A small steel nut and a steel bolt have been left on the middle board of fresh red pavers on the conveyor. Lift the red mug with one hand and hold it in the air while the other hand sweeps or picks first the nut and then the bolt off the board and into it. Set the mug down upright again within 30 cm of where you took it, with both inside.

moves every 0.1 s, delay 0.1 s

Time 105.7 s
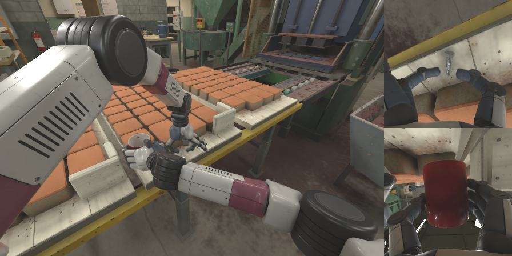C535 R455597355445537575420500441071t500453645i523540647m500542647r477541647e560575280 L491618374502600500401502484026t500523629i523398629m500479631r477397629e467511316

L500505500
L500510500e506507501
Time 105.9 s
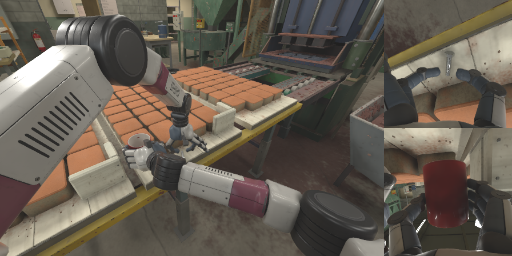C535 R455597355445537575420500441071t500453645i523540647m500542647r477541647e560575280 L491618374502600500401502484026t500523629i523398629m500479631r477397629e467511316

L500514500500499501500e507510502
L501515501
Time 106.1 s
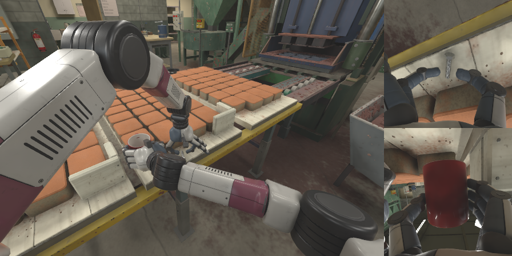C535 R455597355445537575420500441071t500453645i523540647m500542647r477541647e560575280 L491621374502600500401502483026t500523629i523398629m500479631r477397629e468513316

L501513500
L501508500
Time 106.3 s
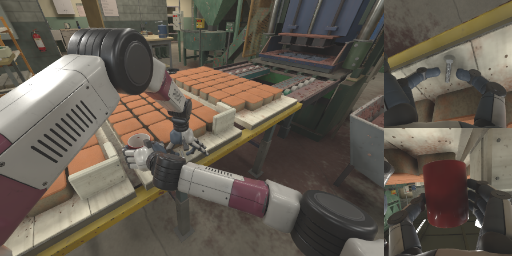C535 R455596355445537575420500441071t500453645i523540647m500542647r477541647e560575279 L491624374501600500402501483026t500523629i523398629m500479631r477397629e469515317

hold
hold
